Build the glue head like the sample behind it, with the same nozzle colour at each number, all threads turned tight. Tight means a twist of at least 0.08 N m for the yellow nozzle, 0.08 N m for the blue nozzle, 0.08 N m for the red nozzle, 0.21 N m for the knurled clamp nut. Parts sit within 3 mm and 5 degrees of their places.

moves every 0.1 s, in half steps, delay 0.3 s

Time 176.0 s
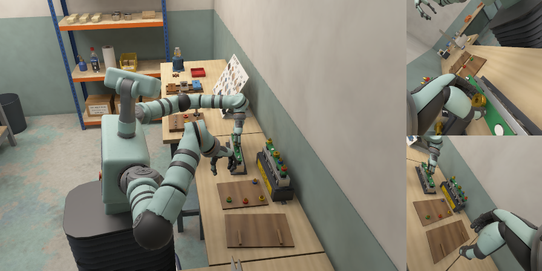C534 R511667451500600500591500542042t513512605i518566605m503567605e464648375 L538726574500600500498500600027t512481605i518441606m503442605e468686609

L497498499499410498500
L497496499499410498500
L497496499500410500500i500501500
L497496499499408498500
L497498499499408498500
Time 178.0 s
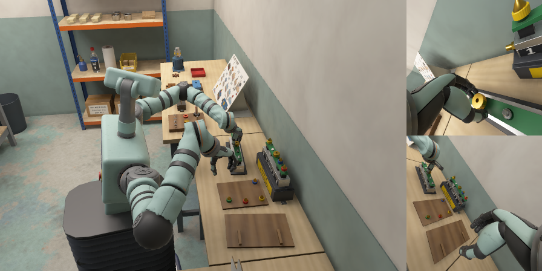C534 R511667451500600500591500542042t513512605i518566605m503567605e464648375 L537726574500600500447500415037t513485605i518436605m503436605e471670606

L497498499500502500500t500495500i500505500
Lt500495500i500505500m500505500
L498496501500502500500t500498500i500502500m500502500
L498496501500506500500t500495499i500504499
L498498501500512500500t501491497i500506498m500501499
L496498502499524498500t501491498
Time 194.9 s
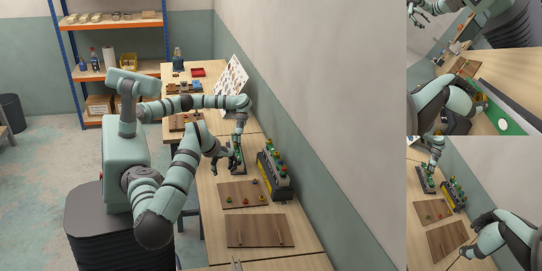C534 R511667451500600500591500542042t513512605i518566605m503567605e463647375 L539727574501600499518500598018t522475604i516441605m502448604e473684604

Lt487474488
hold
Lt486474488
L497496499500500500500
hold
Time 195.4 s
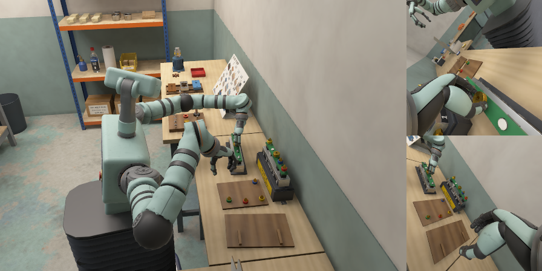C534 R511667451500600500591500542042t513512605i518566605m503567605e463647375 L539727575501600499517501599018t520475604i516441605m503448604e473684604

Lt487473488m501503498
hold
Lt490474488
L495496498500504500500t495487496i501511497m501502499
L490496498500508500500t501500500i499500500m500500501
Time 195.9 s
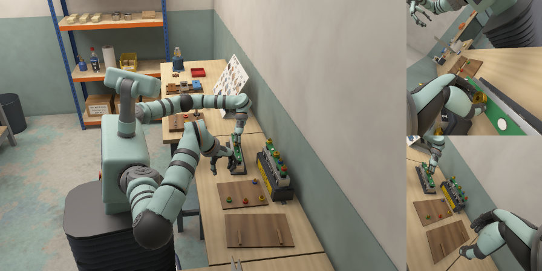C534 R511667451500600500591500542042t513512605i518566605m503567605e464648375 L539727575500600499515501599019t516476604i516441605m503447604e473684604

Lt501501500i500499500m500499500
L491496500503504501500t500501500i500498500m500498500
L491494500t499501500i500498500m500497500
L494494501500500500500t499502500i500497500m500496500
L498486492t497508499i501494500m501491500
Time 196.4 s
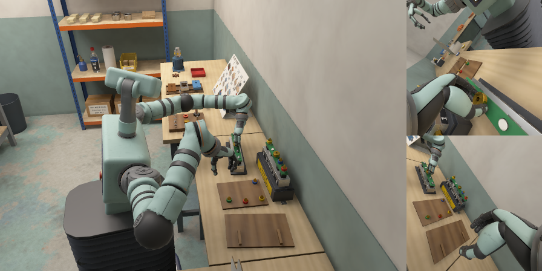C534 R511667451500600500591500542042t513512605i518566605m503567605e464648375 L538727574500600499518501598023t518479604i516440605m503447604e473684604

L503476479t496508500i501496500m501490500
L510478451500494500500t496505500i501499500m501493501
L518486421500486500500t497502500m500498501
L523496403500480500500t499500500
L523504399500476500500t499499500m500501500
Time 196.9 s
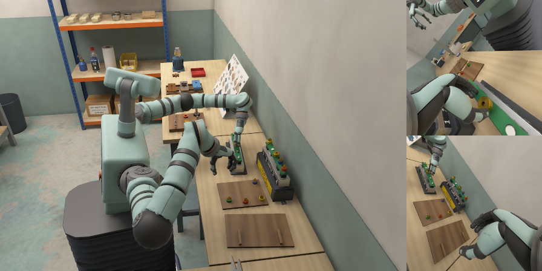C534 R511667451500600500591500542042t513512605i518566605m503567605e464648375 L539723571500600500517500598039t515486604i517434605m503436604e474683603

L523508397499476498500
L523508399499476498500e527502454
L523510399499476498500e529498449
L523510399499476498500
L525510398499478498500
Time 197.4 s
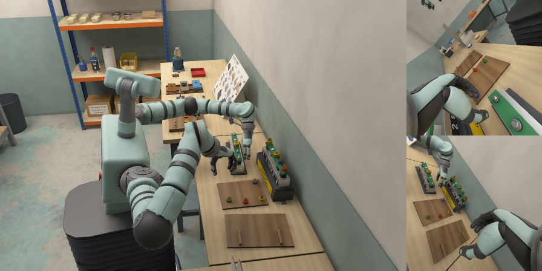C534 R511667451500600500591500542042t513512605i518566605m503567605e464648375 L545724544500600500498500600039t513486604i517435605m503435605e480684595

L525510398499478498500
L523512399499476498500
L522512401499476498500
L519514414499480498500
L516518431499484498500
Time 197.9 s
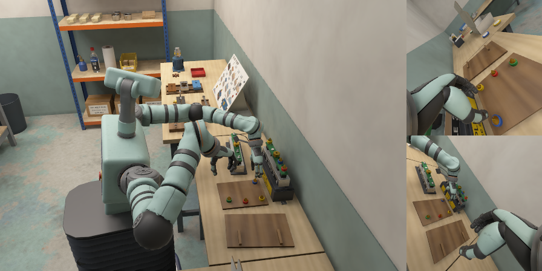C534 R511667450500600500591500542042t513512605i518566605m503567605e464648375 L553728516499600500476500597039t512486604i517435605m503435605e487684578

L508520456499490498500
L501518484
L498514501
L497508504
hold
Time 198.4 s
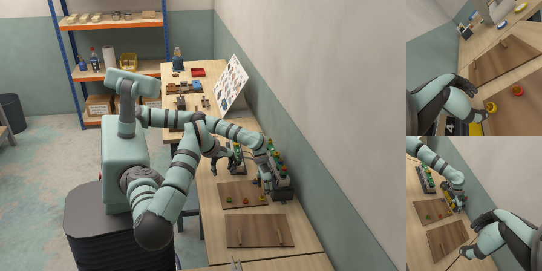C534 R511667450500600500591500542042t513512605i518566605m503567605e464648375 L558733497499600500463500593039t512486604i517435605m503435605e490685559

hold
hold
hold
hold
hold
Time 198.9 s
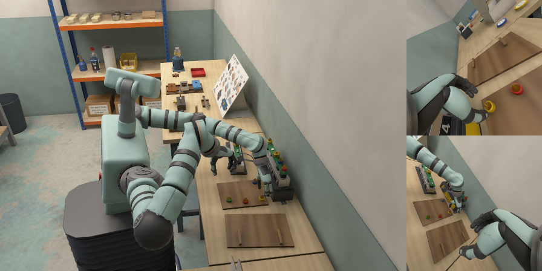C534 R511667450500600500591500542042t513512605i518566605m503567605e464648375 L558735497500600500463500593039t512486604i517435605m503435605e490687558

hold
L495496503
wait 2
L496500502
L497516504t500497500i500501500m500501500
L497534504t501487498i500508499m500504499
L496538502t500498500i500501500m500501500
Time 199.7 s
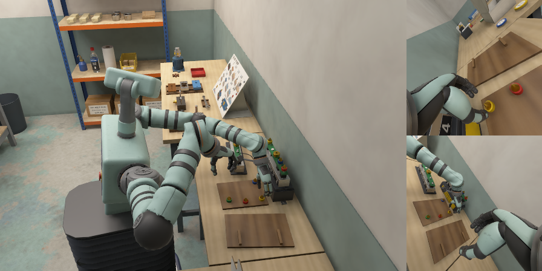C534 R511667450500600500591500542042t513512605i518566605m503567605e464648375 L558735497500600500463500593039t512486604i517435605m503435605e490687559

L496534502t501488498i500508499m500505499
L498520501t500504501i500499501m500500501
L496508502
hold
hold
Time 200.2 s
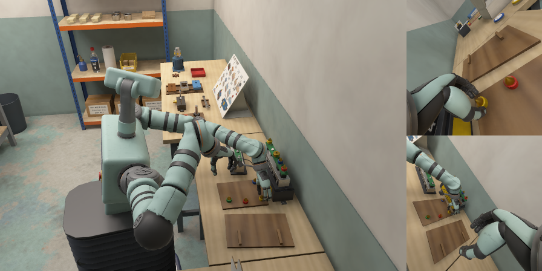C534 R511667450500600500591500542042t513512605i518566605m503567605e464648375 L558744497500600500463500593028t513479604i517439605m503438605e489691557

hold
Lt500495500i500507500m500506500
hold
Lt500495500i500507500m500506500
Lt500495500i500505500m500506500
hold
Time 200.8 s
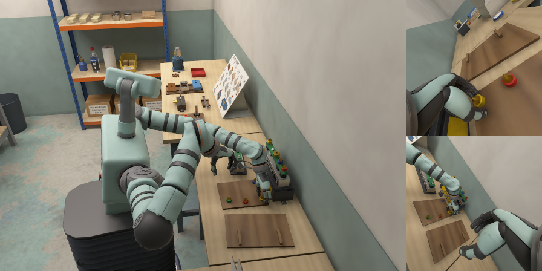C534 R511667450500600500591500542042t513512605i518566605m503567605e464648375 L558745497500600500463500593030t513482605i517440606m503439606e489692556

Lt500498499i500504499m500501499
Lt500495498i500506498m500501499
Lt501493498i500507498
L496484506500496500500t501491498i500507498m500502499e502486510
L495464513500490500500
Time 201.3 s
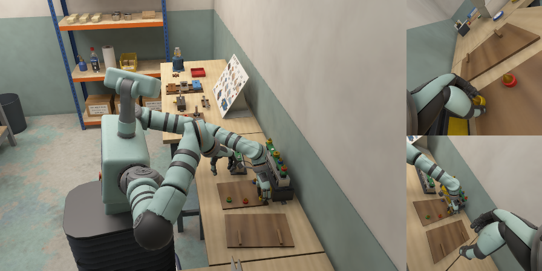C534 R511667450500600500591500542042t513512605i518566605m503567605e464648375 L558745497500600500463500593018t513477605i517446606m503447606e489692556

L492450535500472500500t501491498m500502499
L484446565500446500500
L478452585500428500500
L475462593498424501500i499507498
L475470593498424501500
